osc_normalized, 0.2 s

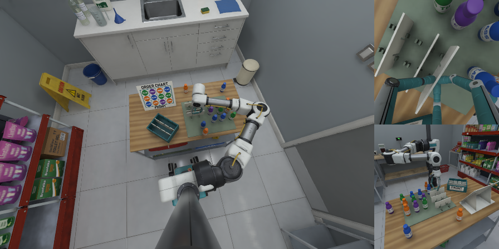R 515 -206 910, 0 1 -100, -100 6 0, 0, tips 0 -8 199, 4 4 199, -4 3 199. Base. Camera 63 -23 1854, 36 -9 -93, -24 -97 0

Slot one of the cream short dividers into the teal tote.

[-0.004, 0.230, 0.167, 0.002, -0.002, 0.128, 0.76, 0.000, 0.000, 0.000, 0.000, 0.000, 0.000, 0.000, 0.000, 0.000, 0.000, 0.000, 0.000]
